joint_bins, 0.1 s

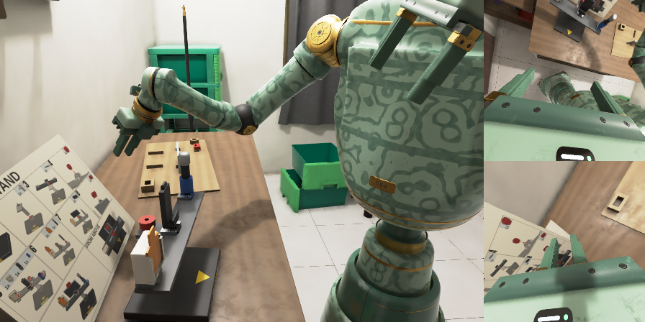R joints 32 35 -1 97 52 -122 -63, 529 -502 989, 37 -43 -82, -92 -26 -28, 24. L joints 107 42 -63 131 -107 106 29, 336 84 1230, 21 -38 -90, -55 -81 22, 110. Torso joints 367. Base. Camera 791 314 1302, -57 -72 -39, -78 63 0

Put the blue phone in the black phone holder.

122 131 141 124 135 122 133 55 128 128 128 128 128 128 128 255 128 128 128 128
